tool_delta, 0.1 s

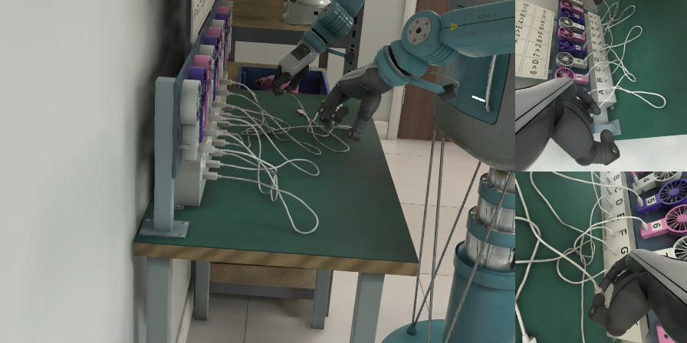R 91 534 1770, -28 92 28, -70 0 -72, 1, tips 18 36 105, 19 58 107, 6 45 62. L 146 404 1123, -43 87 -24, 48 -1 -88, 18, tips 17 -24 106, 17 -70 108, 7 -44 75. Base. Camera 605, 2 39 92, 100 -6 0

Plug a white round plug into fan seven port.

R498521480492501483499t500509495i501491495m500500500 L500500500500500500499t500500500i500500500m500500500 B500500500
